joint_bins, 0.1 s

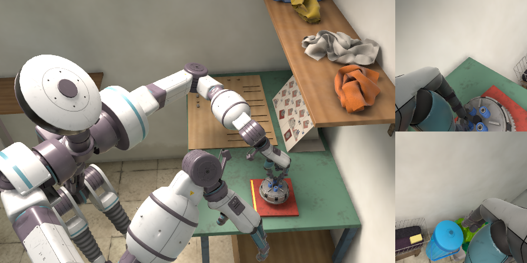R joints 108 14 -58 105 52 -114 70, 686 100 458, 0 1 -100, 100 0 0, 119, tips 21 -14 152, 30 130 154, 6 130 155. L joints -18 71 34 123 43 -68 58, 531 584 129, 0 0 -100, -86 -51 0, 4, tips 20 -41 153, 25 -74 155, 8 -55 87. Torso joints 474. Base. Camera 959 -336 1351, -50 52 -69, 75 66 -4

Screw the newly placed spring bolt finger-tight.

128 128 128 128 128 128 128 255 128 128 128 128 128 128 128 128 128 128 128 128 128 128 128 128 0 129 124 127 129 132 127 128 128 128 128 128 128 128
